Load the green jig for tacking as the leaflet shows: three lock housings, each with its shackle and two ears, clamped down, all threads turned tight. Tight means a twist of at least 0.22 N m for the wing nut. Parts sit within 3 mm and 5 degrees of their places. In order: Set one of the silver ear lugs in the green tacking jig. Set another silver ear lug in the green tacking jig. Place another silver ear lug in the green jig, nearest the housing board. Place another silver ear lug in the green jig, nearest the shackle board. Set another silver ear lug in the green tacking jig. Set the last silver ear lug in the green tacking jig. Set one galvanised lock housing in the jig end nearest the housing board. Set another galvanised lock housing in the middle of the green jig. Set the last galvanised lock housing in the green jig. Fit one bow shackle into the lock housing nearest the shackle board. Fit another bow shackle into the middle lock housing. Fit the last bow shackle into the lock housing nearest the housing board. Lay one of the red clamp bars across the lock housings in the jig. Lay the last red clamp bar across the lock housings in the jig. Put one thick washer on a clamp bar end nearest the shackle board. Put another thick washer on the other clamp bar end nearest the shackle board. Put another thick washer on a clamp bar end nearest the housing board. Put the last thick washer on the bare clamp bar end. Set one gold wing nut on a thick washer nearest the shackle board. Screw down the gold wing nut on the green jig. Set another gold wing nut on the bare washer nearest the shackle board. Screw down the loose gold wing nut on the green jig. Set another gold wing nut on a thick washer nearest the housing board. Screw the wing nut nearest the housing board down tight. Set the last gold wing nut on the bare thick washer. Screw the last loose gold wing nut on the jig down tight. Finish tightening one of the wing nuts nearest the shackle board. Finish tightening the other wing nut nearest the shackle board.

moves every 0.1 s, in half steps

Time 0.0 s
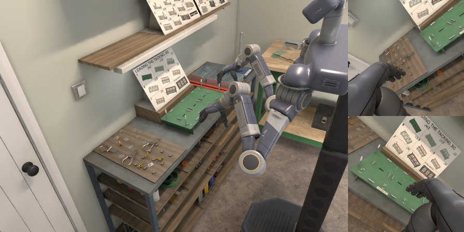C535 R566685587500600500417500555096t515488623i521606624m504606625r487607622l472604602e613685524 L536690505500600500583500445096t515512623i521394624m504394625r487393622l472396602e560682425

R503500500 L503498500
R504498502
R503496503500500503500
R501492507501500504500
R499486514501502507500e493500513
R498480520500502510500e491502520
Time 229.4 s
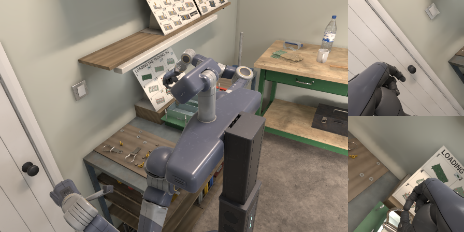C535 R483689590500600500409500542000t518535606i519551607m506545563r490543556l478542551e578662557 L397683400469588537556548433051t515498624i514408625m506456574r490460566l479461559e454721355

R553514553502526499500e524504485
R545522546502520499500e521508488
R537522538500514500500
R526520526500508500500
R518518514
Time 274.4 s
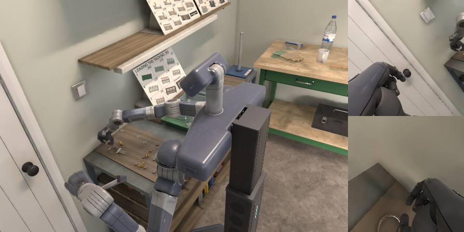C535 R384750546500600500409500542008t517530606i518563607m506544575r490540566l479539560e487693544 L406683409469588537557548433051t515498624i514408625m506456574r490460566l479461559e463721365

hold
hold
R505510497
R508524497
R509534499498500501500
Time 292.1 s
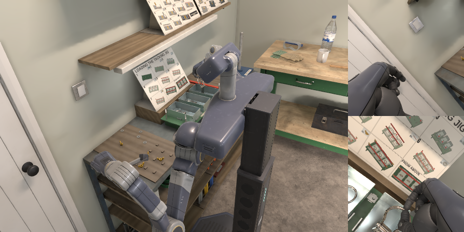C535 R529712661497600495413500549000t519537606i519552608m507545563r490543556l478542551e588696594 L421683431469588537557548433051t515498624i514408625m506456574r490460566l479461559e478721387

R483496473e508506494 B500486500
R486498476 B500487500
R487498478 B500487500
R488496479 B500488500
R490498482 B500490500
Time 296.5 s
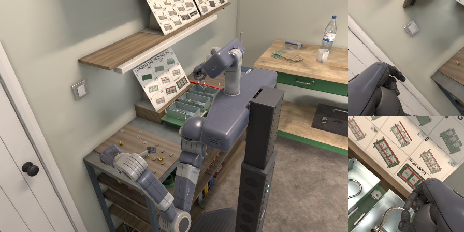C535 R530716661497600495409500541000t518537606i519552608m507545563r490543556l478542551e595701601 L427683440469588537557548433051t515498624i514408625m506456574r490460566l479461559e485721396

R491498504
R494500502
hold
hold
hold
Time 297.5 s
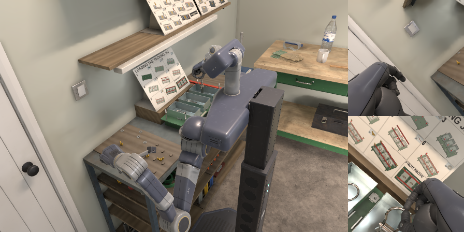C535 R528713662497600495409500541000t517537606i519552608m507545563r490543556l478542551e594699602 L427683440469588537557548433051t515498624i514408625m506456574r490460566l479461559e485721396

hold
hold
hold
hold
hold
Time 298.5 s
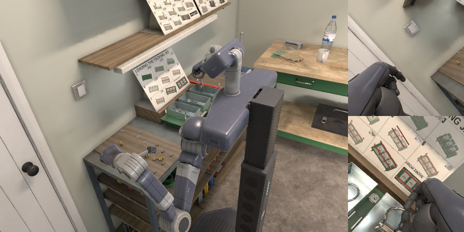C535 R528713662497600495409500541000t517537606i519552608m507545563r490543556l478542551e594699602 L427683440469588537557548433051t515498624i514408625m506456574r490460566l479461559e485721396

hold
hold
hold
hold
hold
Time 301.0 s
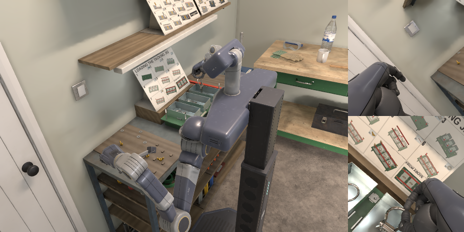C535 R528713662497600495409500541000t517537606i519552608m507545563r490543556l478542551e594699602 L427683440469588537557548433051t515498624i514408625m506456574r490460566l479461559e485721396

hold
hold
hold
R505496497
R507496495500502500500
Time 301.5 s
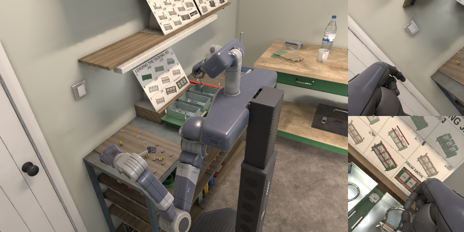C535 R529712662497600495409500541000t517537606i519552608m507545563r490543556l478542551e594699602 L427683440469588537557548433051t515498624i514408625m506456574r490460566l479461559e485721396

R509494492500504500500
R509494489500506500500
R510494490500506500500
R510494490500506500500
R509494492
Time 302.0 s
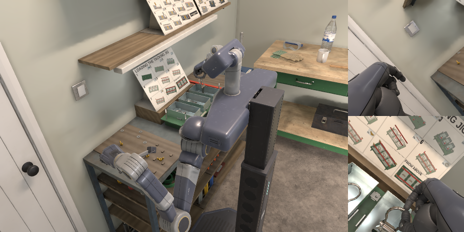C535 R531711660497600495411500546000t517537606i519552608m507545563r490543556l478542551e596700601 L427683440469588537557548433051t515498624i514408625m506456574r490460566l479461559e485721396

R507494493500502500500
hold
hold
hold
hold
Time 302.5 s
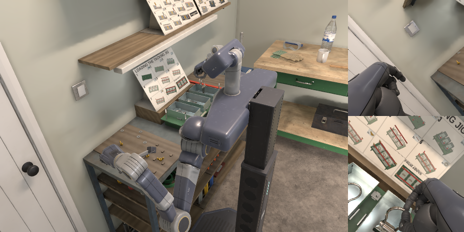C535 R532711659497600495411500546000t517537606i519552608m507545563r490543556l478542551e597701600 L427683440469588537557548433051t515498624i514408625m506456574r490460566l479461559e485721396

hold
hold
hold
hold
hold
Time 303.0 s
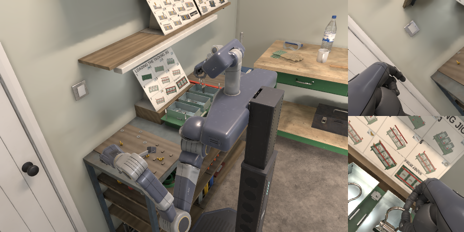C535 R532711659497600495411500546000t517537606i519552608m507545563r490543556l478542551e597701600 L427683440469588537557548433051t515498624i514408625m506456574r490460566l479461559e485721396

hold
hold
hold
hold
hold
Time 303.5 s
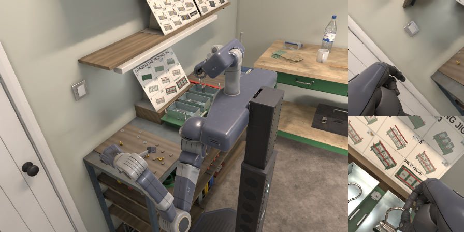C535 R532711659497600495411500546000t517537606i519552608m507545563r490543556l478542551e597701600 L427683440469588537557548433051t515498624i514408625m506456574r490460566l479461559e485721396

hold
hold
hold
hold
hold
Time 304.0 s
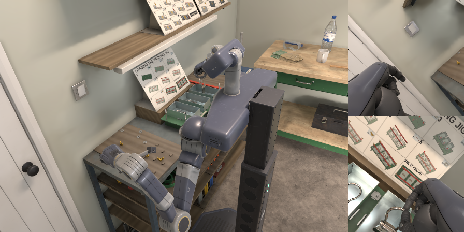C535 R532711659497600495411500546000t517537606i519552608m507545563r490543556l478542551e597701600 L427683440469588537557548433051t515498624i514408625m506456574r490460566l479461559e485721396

hold
hold
hold
hold
hold
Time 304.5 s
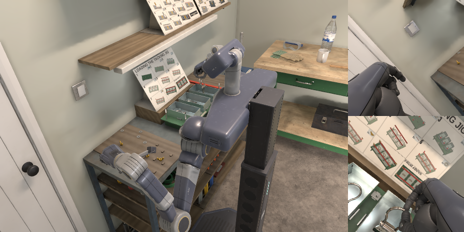C535 R532711659497600495411500546000t517537606i519552608m507545563r490543556l478542551e597701600 L427683440469588537557548433051t515498624i514408625m506456574r490460566l479461559e485721396

hold
hold
hold
hold
hold
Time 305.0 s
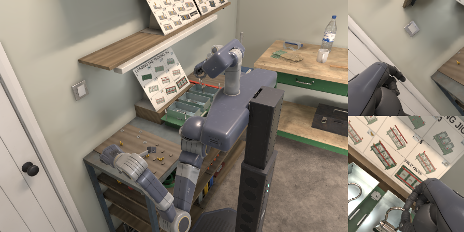C535 R532711659497600495411500546000t517537606i519552608m507545563r490543556l478542551e597701600 L427683440469588537557548433051t515498624i514408625m506456574r490460566l479461559e485721396

Rt503515490
R503498498500502500500e506496498
R503498498500504500500
R504498499500504500500
R503500498500504500500
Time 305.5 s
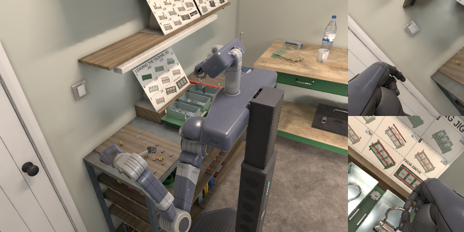C535 R532711659497600495412500548000t517537606i519552608m507545563r490543556l478542551e598700600 L427683440469588537557548433051t515498624i514408625m506456574r490460566l479461559e485721396

R505500497500504500500
R506500498500504500500
hold
R502498499
hold
hold
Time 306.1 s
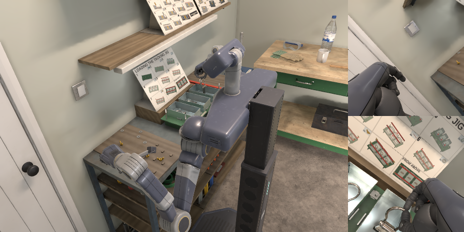C535 R532712659497600495414500551000t517537606i519552608m507545563r490543556l478542551e599701599 L427683440469588537557548433051t515498624i514408625m506456574r490460566l479461559e485721396

R500502497
R500506497
R500508497
R502508499
R502508499
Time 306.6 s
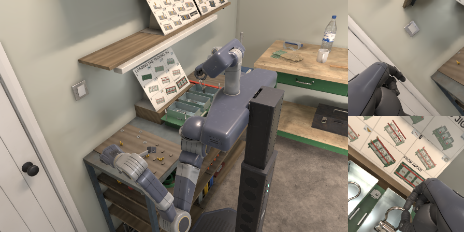C535 R532714659497600495414500551000t517537606i519552608m507545563r490543556l478542551e598702599 L427683440469588537557548433051t515498624i514408625m506456574r490460566l479461559e485721396

R502506499
R500502497
R500500497
hold
hold
R502514499
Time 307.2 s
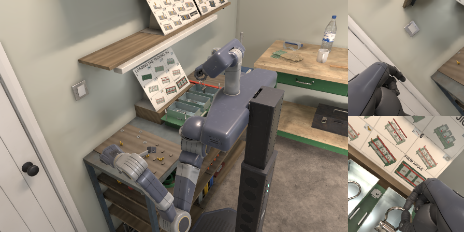C535 R532715659497600495414500551000t517537606i519552608m507545563r490543556l478542551e598703599 L427683440469588537557548433051t515498624i514408625m506456574r490460566l479461559e485721396

R502530499
R503538498
R503540498
R502540499
R500534497e505516489
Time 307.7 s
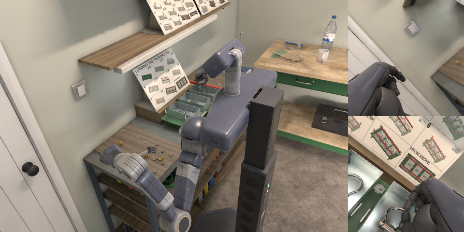C535 R532724659497600495414500551000t517537606i519552608m507545563r490543556l478542551e598709596 L427683440469588537557548433051t515498624i514408625m506456574r490460566l479461559e485721396

R500518497
R502504499
hold
hold
Rt502512493i502490494
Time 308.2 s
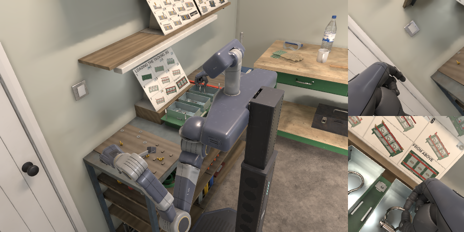C535 R532728659497600495414500551000t517537606i519552608m507545563r490543556l478542551e599710595 L427683440469588537557548433051t515498624i514408625m506456574r490460566l479461559e485721396

Rt501504498i501496498
Rt500499500i500501500
Rt500498500i500502500
Rt500496500i499503500
Rt500495501i499504500
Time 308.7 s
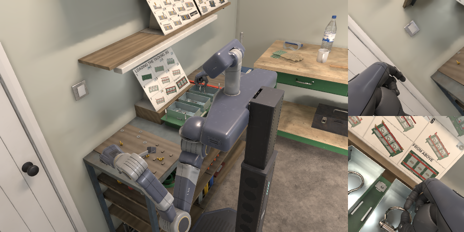C535 R532728659497600495414500551001t517534607i519555608m507545563r490543556l478542551e599710595 L427683440469588537557548433051t515498624i514408625m506456574r490460566l479461559e485721396

Rt500489500i498514500m500499505r500498504l500498504
Rt500493500m500499506r500499503l500499503
Rm500500506r500498507l501498506
Rm500500506r500499504l501500503
R500498497m500500505r500500504l500500503
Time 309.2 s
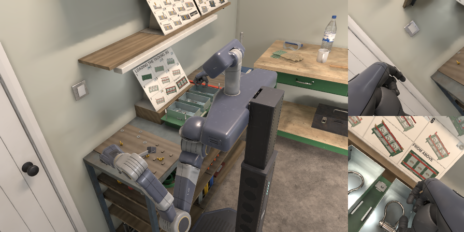C535 R533728659497600495414500551015t517526607i517568608m507544571r490541562l479540556e599710595 L427683440469588537557548433051t515498624i514408625m506456574r490460566l479461559e485721396

R500488497m500500504r500500502l500500502
R500478497r500500502
R498462494500498500500r500500502
R492452489502494499500r500500502l500500501
R475452471502480499500r500499501
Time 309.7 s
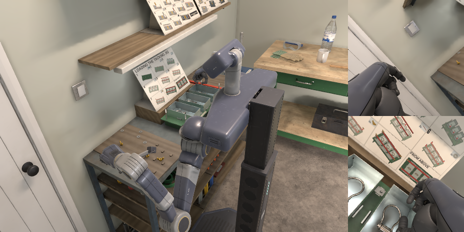C535 R531719657497600495412500547015t517526607i517568608m507544574r490541566l478540559e599706597 L427683440469588537557548433051t515498624i514408625m506456574r490460566l479461559e485721396

R461460454502464499500r500499501
R455470446504454499500l501499501e481482515
R455480446504452499500e479486515
R455488446503450500500e476488514
R455494446503450500500
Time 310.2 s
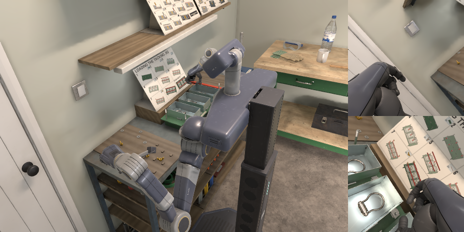C535 R519713643500600498400500505015t517526607i517568608m507544574r490540566l479539560e593702601 L427683440469588537557548433051t515498624i514408625m506456574r490460566l479461559e485721396

R454494444503454500500
R453496443502460499500
R460496453502472499500
R470498465500484500500
R486500480
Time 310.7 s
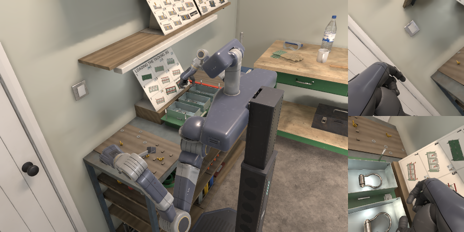C535 R508713632501600500402501479015t517526607i517568608m507544574r490540566l479539560e586702603 L427683440469588537557548433051t515498624i514408625m506456574r490460566l479461559e485721396

R497500492
hold
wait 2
Rt500498504i500503506m499499505
Rt500488513i500515515m498505523
Rt500474517i502528516m498528544
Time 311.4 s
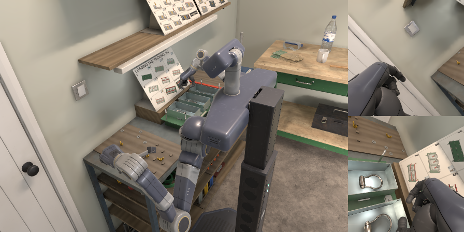C535 R508713631501600500402500478021t517523612i517574616m505543582r490540566l479539560e585702603 L427683440469588537557548433051t515498624i514408625m506456574r490460566l479461559e485721396

Rt500468512i505531509m501554544
Rt500474503i502516502m502551527
Rt498486498i504507499m500534506
Ri503502500m500517500
hold
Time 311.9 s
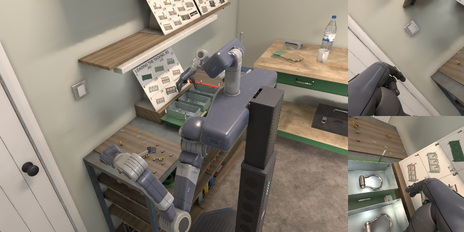C535 R508713631501600499402500478096t516488623i523603625m506602625r490540566l479539560e585702603 L427683440469588537557548433051t515498624i514408625m506456574r490460566l479461559e485721396

Rm500505500
hold
Ri500501500
hold
B500499500
B500495500
B500488500
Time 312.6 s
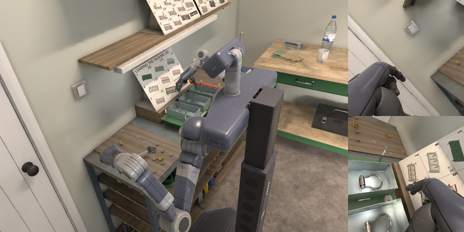C535 R508713631501600500402501478096t515488623i524606624m506607625r490540566l479539560e586702604 L428683440469588537557548433051t515498624i514408625m506456574r490460566l479461559e485721397

B500478500
R506502505501500502500 B499469501
R507502507 B499461501
B499454501
B500447501
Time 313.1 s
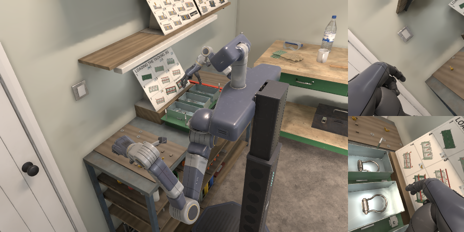C535 R517713644500600500402500478096t515488623i524606624m506607625r490540566l479539560e596703618 L437683452469588537557548433051t515498624i514408625m506456574r490460566l479461559e496721411

B500442501
B499438501
B499434501
B499431501
B499431501
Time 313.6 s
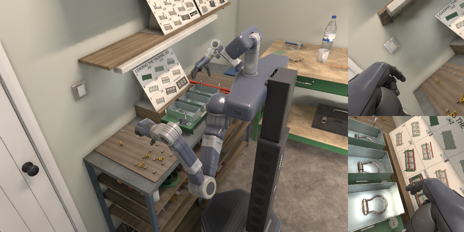C535 R535713671500600500402500478096t515488623i524606624m506607625r490540566l479539560e615702647 L456683479469588537557548434051t515498624i514408625m506456574r490460566l479461559e516721439

B499431501
B499433501
B499435501
B499439501
B500444501
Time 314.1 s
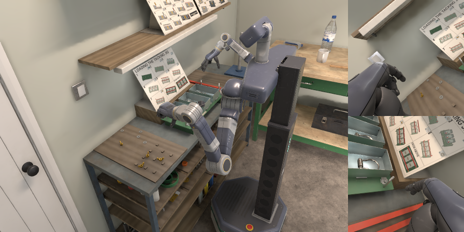C535 R558713704500600500403500477096t515488623i524606624m506607625r490540566l479539560e636702676 L479683512469588536557548434051t515498624i514408625m506456574r490460566l479461559e537721468

B500450501
B500456501
B499464500
B499472500
B500481500
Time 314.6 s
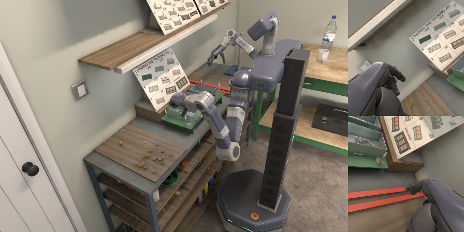C535 R570713722500600500403500477096t515488623i524606624m506607625r490540566l479539560e648703695 L492683530468588536557548434051t515498624i514408625m506456574r490460566l479461559e550721486

B500490501
hold
hold
hold
hold
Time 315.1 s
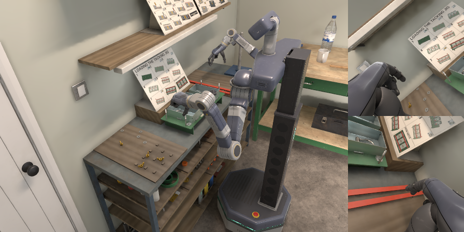C535 R571713723500600500403500477096t515488623i524606624m506607625r490540566l479539560e649702697 L493683531469588536558548434051t515498624i514408625m506456574r490460566l479461559e552721488

hold
hold
hold
hold
hold
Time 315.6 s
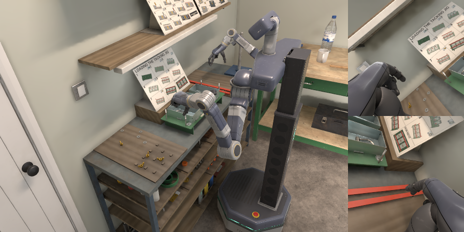C535 R571713724500600500403500477096t515488623i524606624m506607625r490540566l479539560e649703697 L494683531468588536558548434051t515498624i514408625m506456574r490460566l479461559e552721488

hold
hold
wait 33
R489508495500496500500t500513502i500493501m500493500
R479520490500488500500t500518502i500488501m500488500
R469528487500476500500t500516501i500487500m500488500
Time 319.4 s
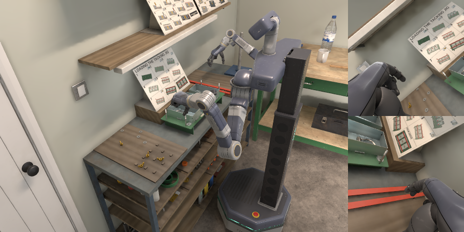C535 R569715723500600500404500473086t515498624i524598626m506600625r490540566l479539560e647703697 L494683531468588536558548434051t515498624i514408625m506456574r490460566l479461559e552721488

R467530486500466500500t500512500i500488500m500488500
R465530487500460500500t499513500i500488500m500488500
R467530486500454500500t499516500i500487500m500488500
R467530486501452502500t500514500i500488500m500488500
R467528486501454502500i500488500m500488500
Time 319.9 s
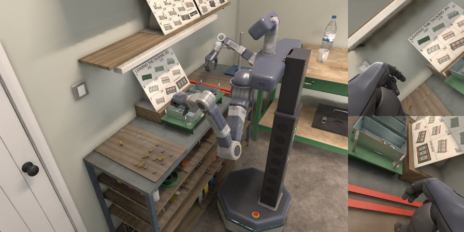C535 R560723720501600500418500442049t515518625i524580625m506583625r490540566l479539560e635702699 L493683531469588536558548434051t515498624i514408625m506456574r490460566l479461559e552721488

R467528486500458500500t500502500i500495500m500488500
R467530486500462500500t500502500i500495500m500495500
R469528487500472500500t500499500i500499500m501500500e457486500
R474522491500484500500t501507498i500495499m500498499r500500499l500500499
R487512495t500501500i500498500m500498500r500501500l500501500
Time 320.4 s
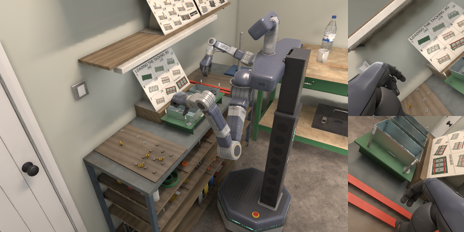C535 R550731716500600500443500418032t515524624i524570625m506572625r490540566l479539559e623699699 L493683531469588536558548434051t515498624i514408625m506456574r490460566l479461559e552721488

Rt500506499i500497500m500496499r500500499l500500499
Rt501512497i499495499m500494498r500500497l500500498
Rt500498500i500501500m500500501r499500500l500500501
R503502501m500502501r500500501l500500501
R503516501t499491502
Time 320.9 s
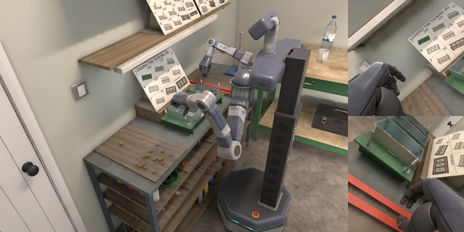C535 R550732716500600500443500418025t515528623i523568625m506568625r490540565l479539559e623699699 L494683531468588536558548434051t515498624i514408625m506456574r490460566l479461559e552721488

R504534502
R506552501
R506564501
R507566503501498502500
R506562501
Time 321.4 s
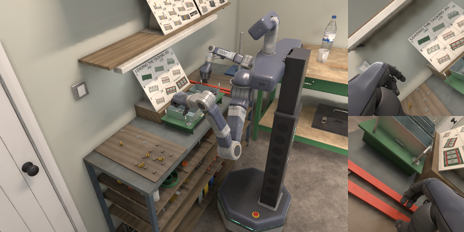C535 R551747717500600500443500418030t515524624i524569625m506569625r490540566l478539559e623705696 L494683531469588536558548434051t515498624i514408625m506456574r490460566l479461559e552721488

R504548499
R503532501e501504497
R502514499
hold
hold
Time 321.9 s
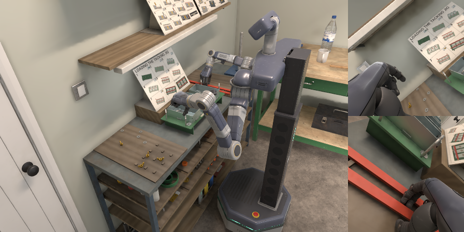C535 R551754717499600500444500417030t515524624i524569625m506568625r490540566l478539559e623707695 L494683531468588536558548434051t515498624i514408625m506456574r490460566l479461559e552721488

hold
Rt500505500i500496500m500496501
hold
Rt500505500i500496500m500496500
Rt500504500i500496500m500494500
Rt500504500i500496500m500499500
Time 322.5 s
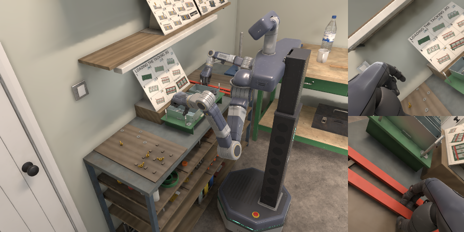C535 R551754717499600500444500417020t515530624i524565625m506565626r490540566l478539559e623707695 L493683531469588536558548434051t515498624i514408625m506456574r490460566l479461559e552721488

Rt500504500i500501500
Rt500501500i500499500m500498499
Rt501508498i499495499m500493498r500500499l500500499
Rt502516494i499490497m500489496r500500497l501500497
Rt502521492i498489497m499487495
R503494501t502521492r500500497l501501497
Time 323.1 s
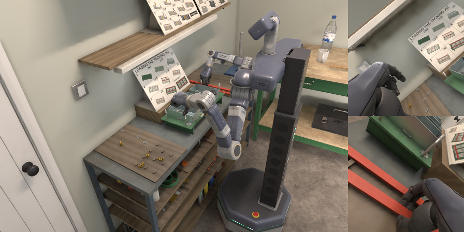C535 R551754717500600500444500417015t515532624i524562625m507562625r490540564l479539557e623707695 L493683531469588536558548434051t515498624i514408625m506456574r490460566l479461559e552721488

R503486501t502522492r500500497l501500498
R502478499i499490497r500500497l500500498
R501472497r500500497l500500498
R501470497
R502466499r500501497l500501498
